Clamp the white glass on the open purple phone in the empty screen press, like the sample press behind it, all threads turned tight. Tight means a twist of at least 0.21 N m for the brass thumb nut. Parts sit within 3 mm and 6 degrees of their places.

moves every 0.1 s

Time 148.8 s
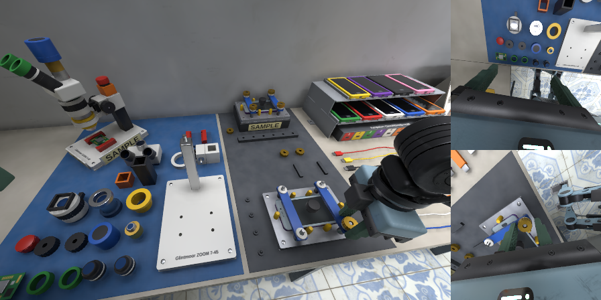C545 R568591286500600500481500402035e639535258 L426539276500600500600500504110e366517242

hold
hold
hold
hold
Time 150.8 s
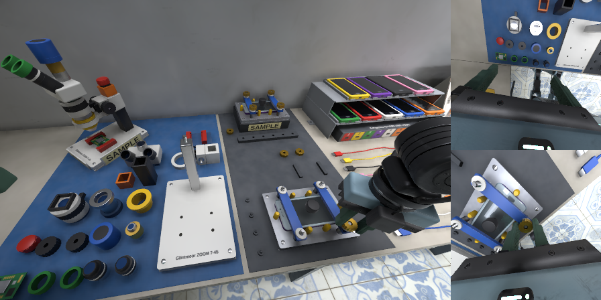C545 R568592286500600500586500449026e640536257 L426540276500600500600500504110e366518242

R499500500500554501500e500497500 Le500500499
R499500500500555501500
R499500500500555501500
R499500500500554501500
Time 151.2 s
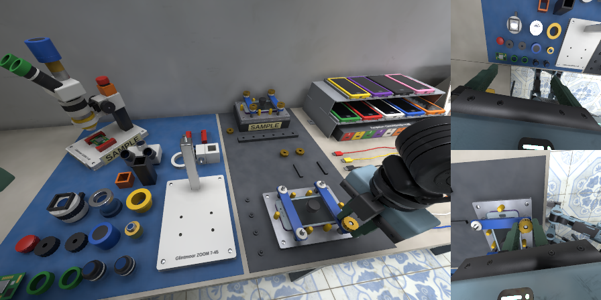C545 R568591286501600500521500402026e639535257 L426539276500600500600500504110e366517242

R499500500500554501500e500498498
R500500500500554501500
R500500500500554501500
R500500500500554501500e500499498
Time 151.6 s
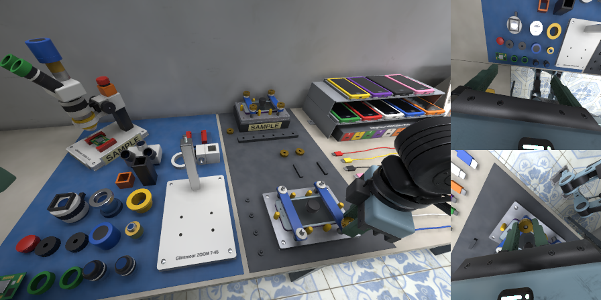C545 R568591286501600500442500418026e639535257 L426539276500600500600500504110e366517242

R499500500500554501500
R499499499500553501500
R499499499500549501500e501499498
R499499499500541501500
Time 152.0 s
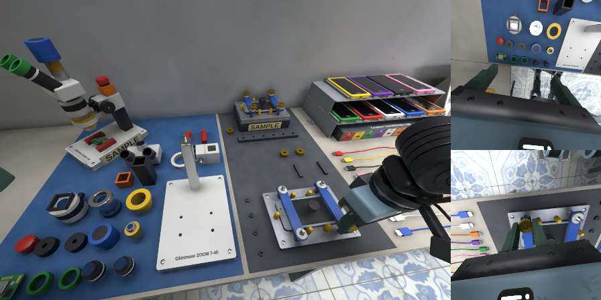C545 R568591286501600501402501481026e639534257 L426539276500600500600500504110e366517241

R499499499500531501500
R499499499500522501500
R499499499500514501500
hold
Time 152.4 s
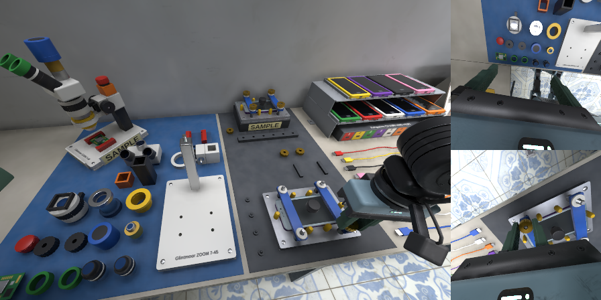C545 R568591286500600501400500509026e640534257 L426539276500600500600500504110e366517242

hold
R499499500499503500500
R499499500499517501500e499497500
R499499500500532501500
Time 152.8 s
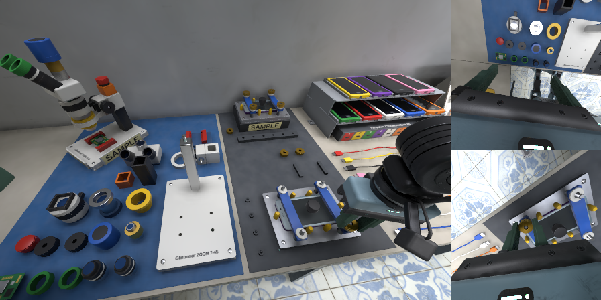C545 R568591286500600500403500525026e639534257 L426539276500600500600500504110e366517242

R499499500500539501500
R499500500500537500500
R499500501500525500500
hold
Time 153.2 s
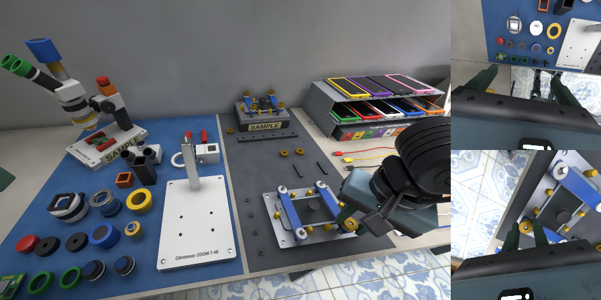C545 R568591286500600500422500563027e639534257 L426539276500600500600500504110e366517242

hold
hold
R499500500500501501510
R499500500500501501507
R500500500
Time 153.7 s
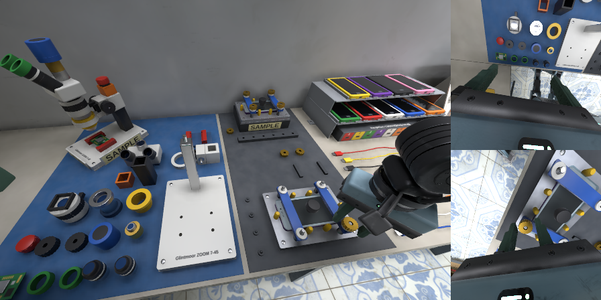C545 R568591286500600500423500563036e639534257 L426539276500600500600500504110e366517242

hold
hold
hold
R500494500
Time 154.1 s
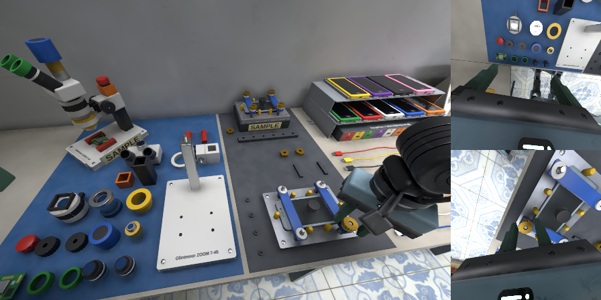C545 R568591286500600500423500564033e640535257 L426539276500600500600500504110e366517242

R500488501500498500500
R500485507500492500500e497489502
R499485515500485500500e496491506
R499490527500472499500e491495514
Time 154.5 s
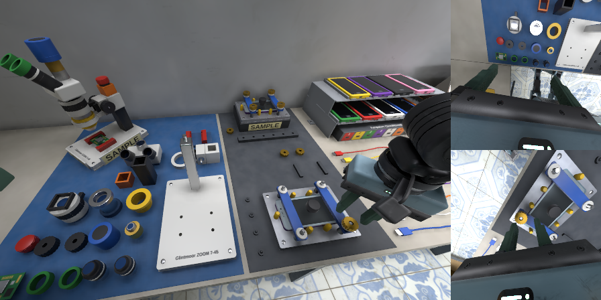C545 R568584291500600500413500549033e639531258 L426539276500600500600500504110e366517242

R499496538501460499503e489498518
R499500542501455500500e487498519
R499500543500454500500
R499500543500454500500
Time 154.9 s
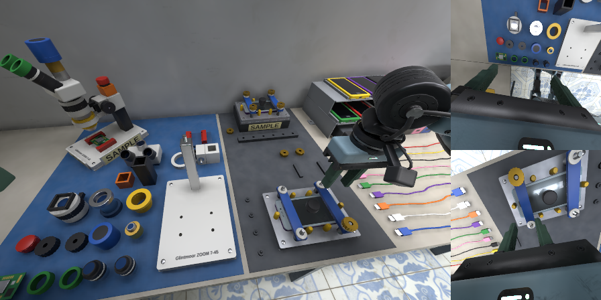C545 R567584309500600499401500483036e633531267 L426539276500600500600500504110e366517242

R498500543501454500500
R498500543502454500500
R499500543501454500500e482499519
R499499542501454500503
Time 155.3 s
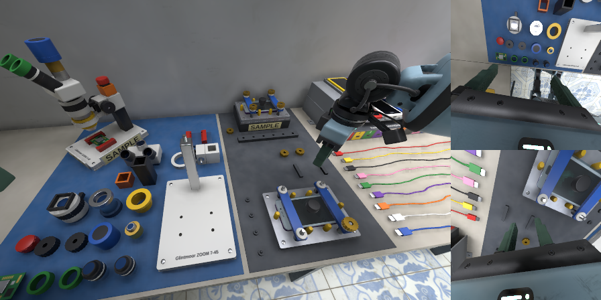C545 R566584328500600500435500424036e625531276 L426539276500600500600500504110e366517242

R499499542501455500500
R499502541501456500500
R499506539501457500500
R499511535501461500500
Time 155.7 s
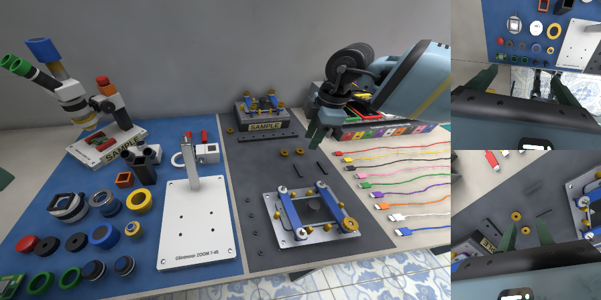C545 R566585344500600499488499401039e615533284 L426539276500600500600500504110e366517242

R499518524501473499500
R499522513501486499500
R500518505501494500500
R501512501e501501499
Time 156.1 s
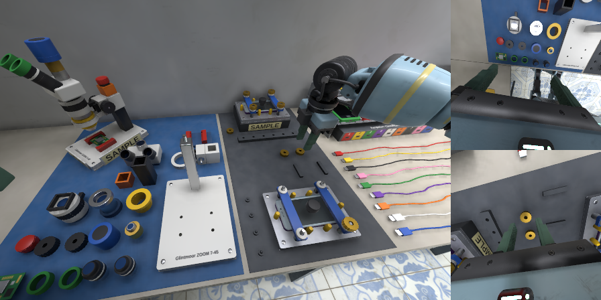C545 R566594351500600500515500401039e610537288 L426539276500600500600500504110e366517242

R500505500e501498499
hold
hold
hold
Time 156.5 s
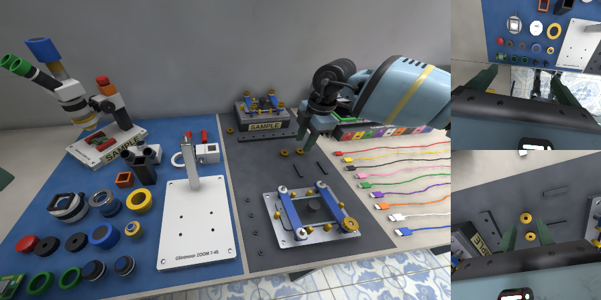C545 R565594351500600500515500401039e610537288 L426539276500600500600500504110e366517242

hold
R500495500500501500540
R500488500500501500540
R500479500500500500540
R500474500500500500527
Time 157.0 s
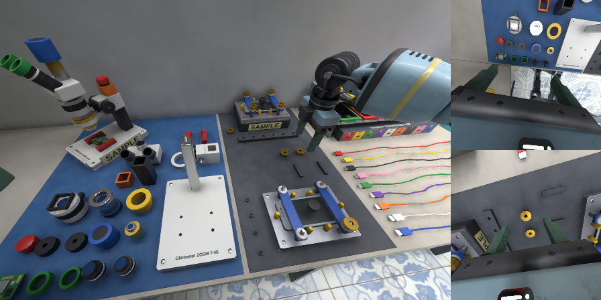C545 R566591351500600500514500401069e610534288 L426539276500600500600500504110e366517242

R500476500
R500484500
R500493500
hold
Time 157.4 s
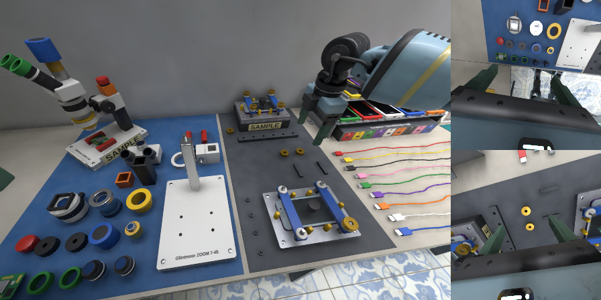C545 R566582351500600500514500401089e610531288 L426539276500600500600500504110e366517242

hold
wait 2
R501503500500500500460
R501507500500500500460
R501514500500500500460
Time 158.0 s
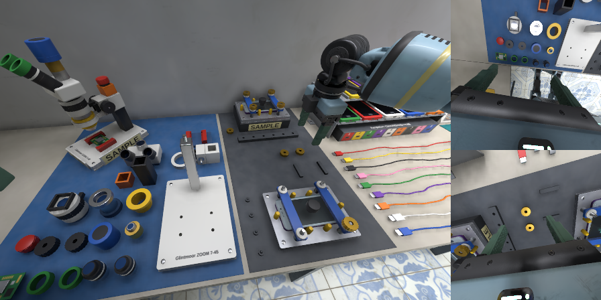C545 R566583351500600500514500401074e610532288 L426539276500600500600500504110e366517242

R500519500500500500466
R500521500
R500520500
R500515500
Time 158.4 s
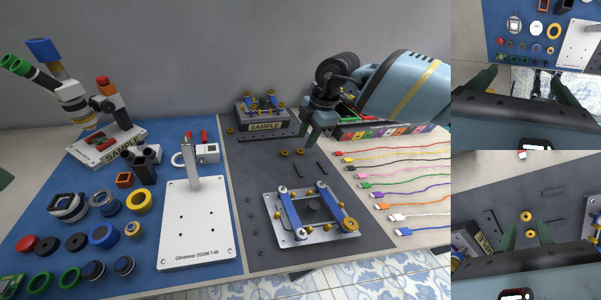C545 R566592351500600500514500401040e610536288 L426539276500600500600500504110e366517242

R500509500
hold
R500501500
hold
hold
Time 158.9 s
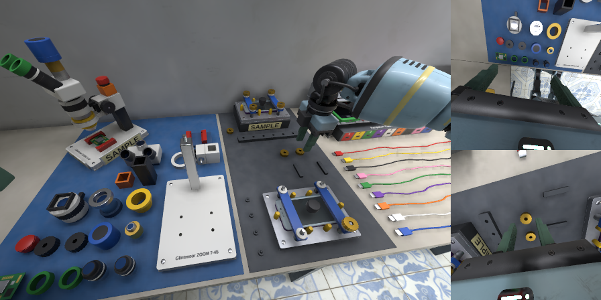C545 R566595351500600500514500401040e611537288 L426539276500600500600500504110e366517242

hold
R500494500499500500540
R499487500499499500540
R499478500500499500540
R500474500500500500527
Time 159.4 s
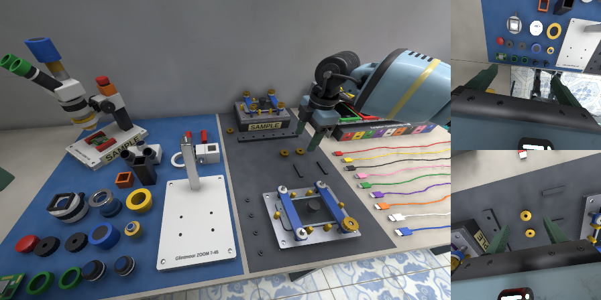C545 R565589351500600500515500401077e610535288 L426539276500600500600500504110e366517242

R500477500
R500485500
R500493500
hold
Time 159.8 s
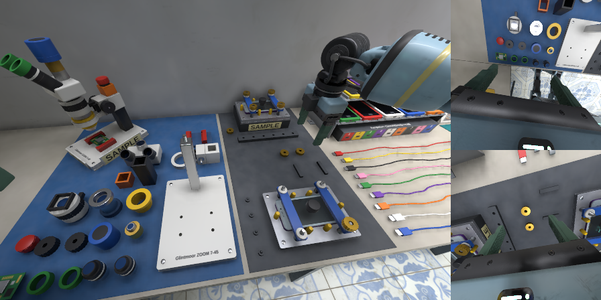C545 R566582351500600499515500401089e610532288 L426539276500600500600500504110e366517242

hold
hold
R500500500
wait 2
R500503500501500500460
R500507500501501500460
R501514500500501500460e501503500
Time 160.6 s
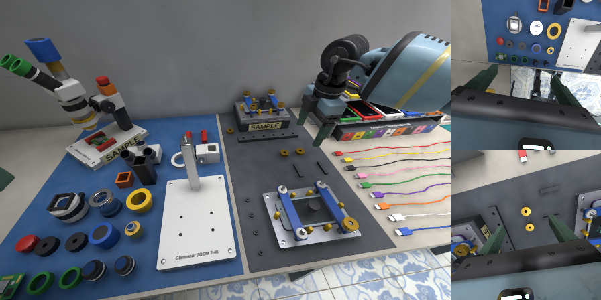C545 R566583351500600500514500401089e610533288 L426539276500600500600500504110e366517242

R501519500e501504500
R500521500
R500520500500500500460
R500515500500500500470
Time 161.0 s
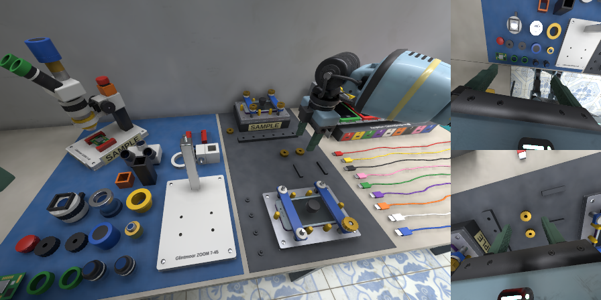C545 R566592351500600500514500401055e610536288 L426539276500600500600500504110e366517242

R500509500
R500504500
R500501500
hold
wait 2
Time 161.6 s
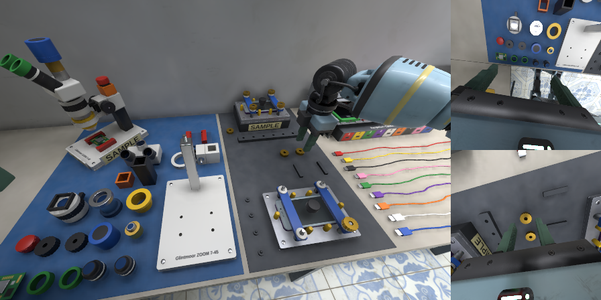C545 R566594351500600500514500401039e610537288 L426539276500600500600500504110e366517242

R500495500500499500540
R500488500500499500540
R500479500500500500540
R500473500500500500530
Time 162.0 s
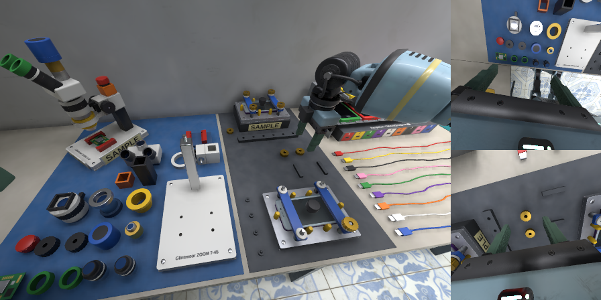C545 R566589351500600500515500401074e610535288 L426539276500600500600500504110e366517242

R499476500
R499485500
R500493500
hold
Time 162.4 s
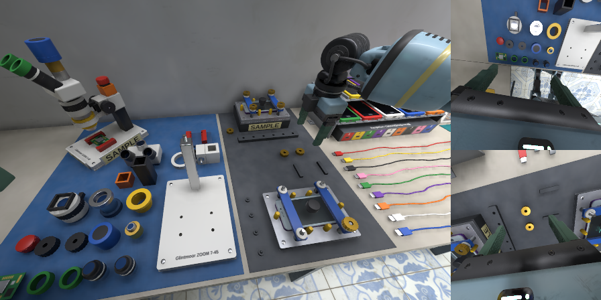C545 R565582351500600500515500401089e610532288 L426539276500600500600500504110e366517242

hold
hold
hold
R501503500500501500460
R501507500499501500460
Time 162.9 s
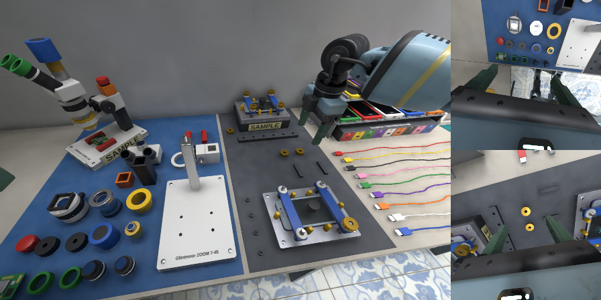C545 R566583351500600500514500401072e610532288 L426539276500600500600500504110e366517242

R501514500499500500460
R500519501
R500521500
R500520500
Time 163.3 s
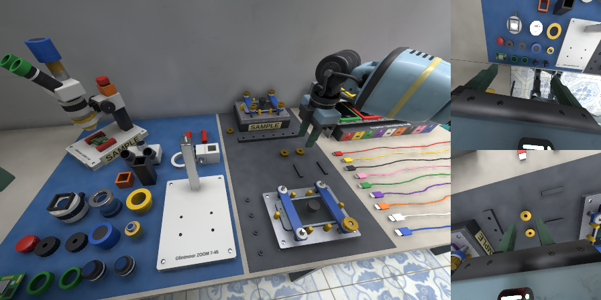C545 R566590351500600499515499401040e610535288 L426539276500600500600500504110e366517242

R500515500
R500509500
R500504500
hold
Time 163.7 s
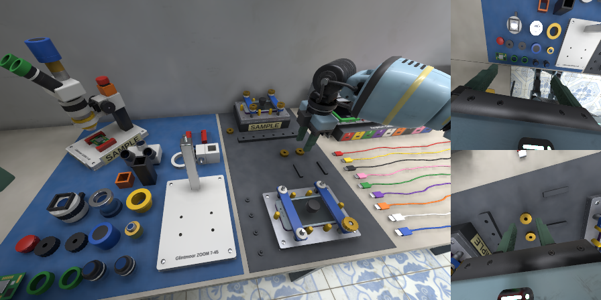C545 R566595351500600499515499401040e610537288 L426539276500600500600500504110e366517242

hold
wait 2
R500504500501500500500
R500509500
R500515500
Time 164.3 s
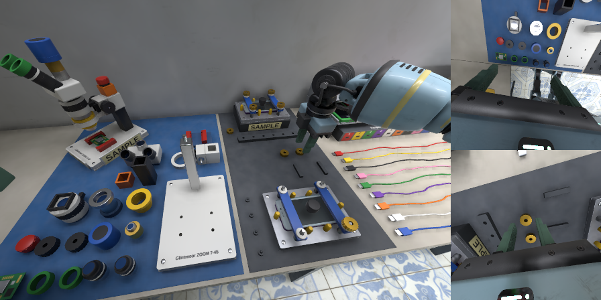C545 R566597351500600500515500401040e610538288 L426539276500600500600500504110e366517242

R500519500
R500517500
R500511500
R500505500
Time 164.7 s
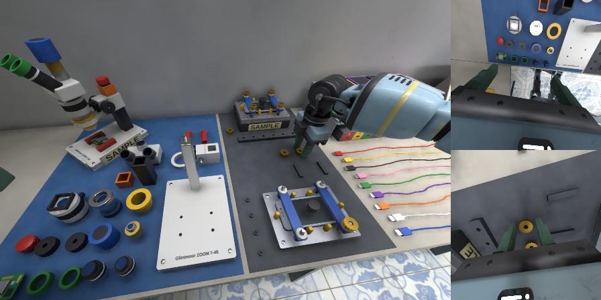C545 R566604351500600500515500401040e610542288 L426539276500600500600500504110e366517242

hold
hold
R500500500500500500475
hold
hold
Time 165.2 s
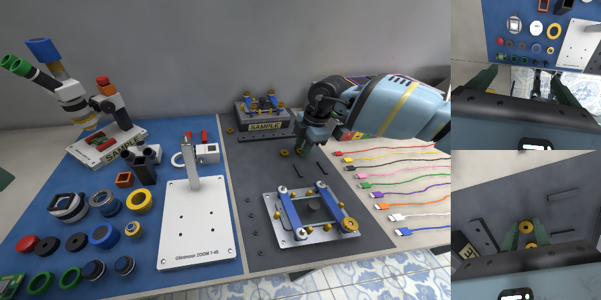C545 R566604351500600500515500401026e610542288 L426539276500600500600500504110e366517242

hold
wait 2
R500496499
R499491498500498500500
R495482493500492500500e502489499
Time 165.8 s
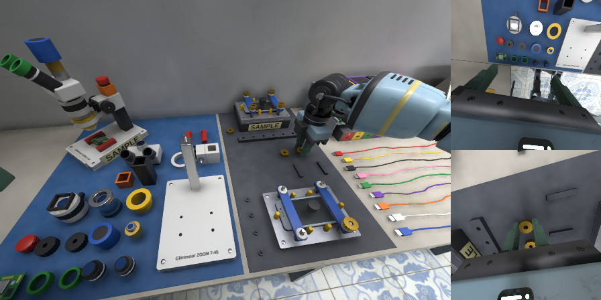C545 R566602350500600500516500401026e611541288 L426539276500600500600500504110e366517242

R491474487500484500500e505485496
R486470478500474500500e507484494
R481470470500466500500
R479475466500461499500
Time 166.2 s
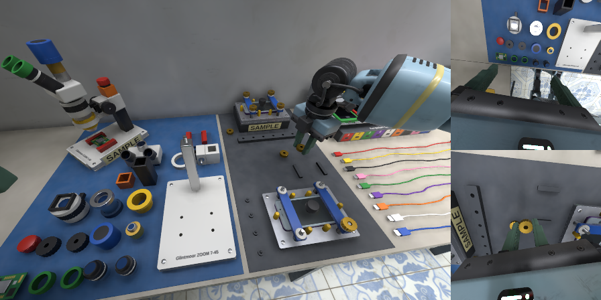C545 R560590342500600501551501414026e614535286 L426540276500600500600500504110e366517242

R478482465500459499500
R477490465500458500500
R477496464499458500500
R477500463499458500500e500497500
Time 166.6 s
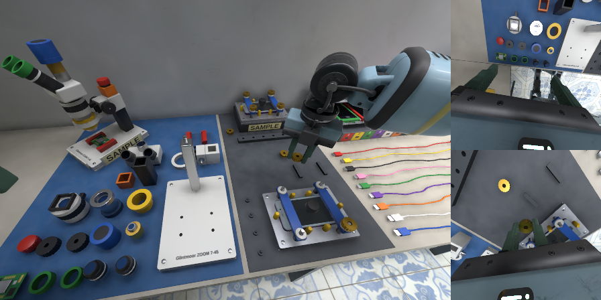C545 R550585326500600501592500462026e615534285 L426540276500600500600500504110e366517242

R477500465500459500500
R479500468500462500500
R482500472499467500500
R487500479499476500500
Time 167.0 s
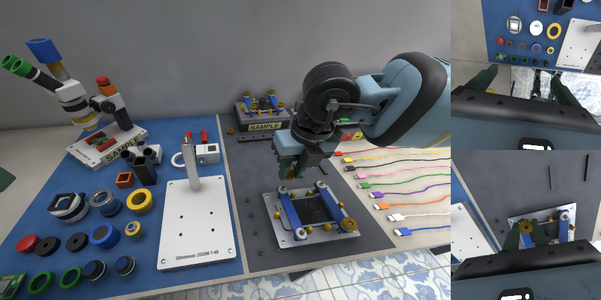C545 R541585311500600500598500519026e614533286 L426539276500600500600500504110e366517242

R492500488500486500500
R496503495500494500500
R499506499
R500507500
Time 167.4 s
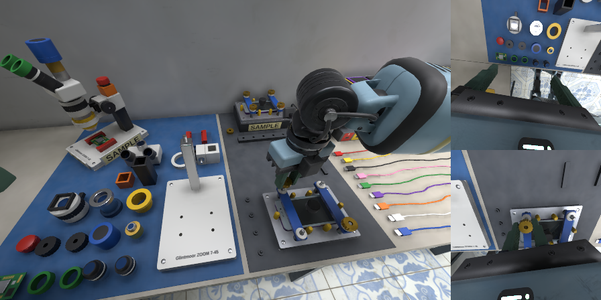C545 R538586308500600500595500531026e613534286 L426539276500600500600500504110e366517242

R501505500500500500500
hold
R500501500
hold
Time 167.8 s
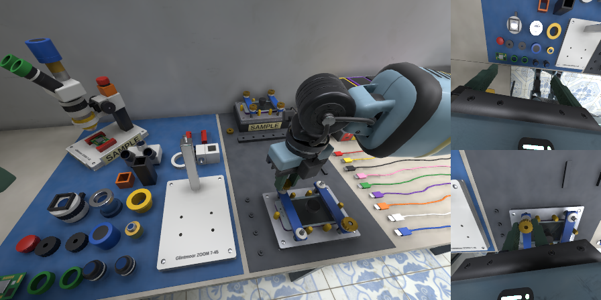C545 R539587308500600500595500531026e613534286 L426539276500600500600500504110e366517242

hold
hold
R500501501
R500503501
R500505500
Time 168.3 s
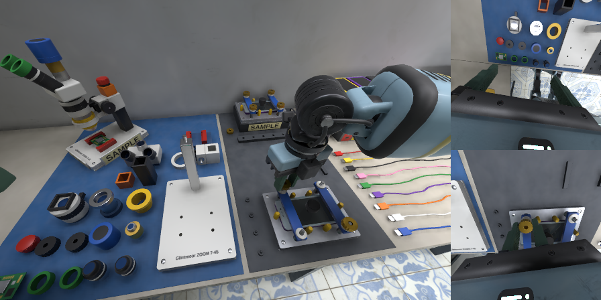C545 R539588308500600500595500531026e613535286 L426539276500600500600500504110e366517242

R500507500
R500507500
R500506500
hold
hold
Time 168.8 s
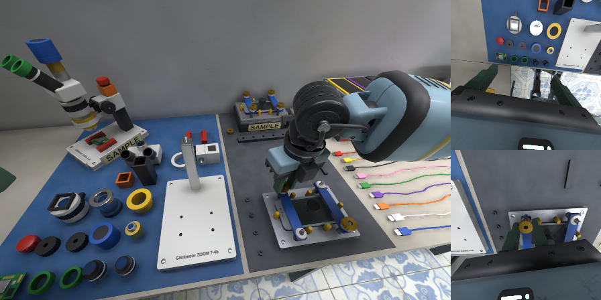C545 R539590308500600500595500531026e613536287 L426539276500600500600500504110e366517242

hold
R500503501500525500500e502496499
R500503500500549500500
R500503500500558500500
